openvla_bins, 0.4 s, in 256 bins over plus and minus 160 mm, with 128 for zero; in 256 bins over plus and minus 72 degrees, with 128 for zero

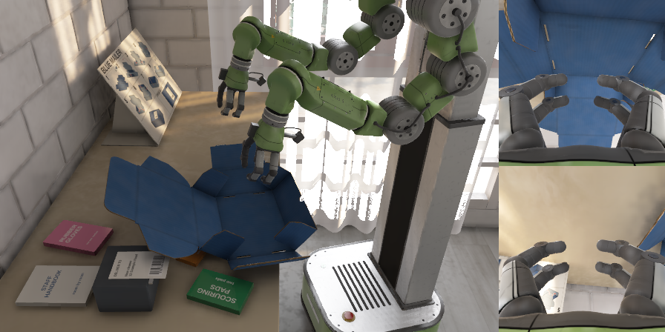R -71 -166 1404, -28 84 46, 23 53 -82, 40, tips 18 -28 130, 18 28 131, -18 28 130, -18 -28 131. L 9 22 1118, -31 83 46, 23 53 -82, 39, tips 18 28 131, 18 -27 131, -18 -27 131, -18 27 131. Base. Camera 754, -2 -84 -55

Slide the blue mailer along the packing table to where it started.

128 128 128 128 128 128 81 128 128 128 128 128 128 128 128 128 128 128 128 131 129 125 128 129 127 81 128 128 128 128 128 128 128 128 128 128 128 128 128 128 128
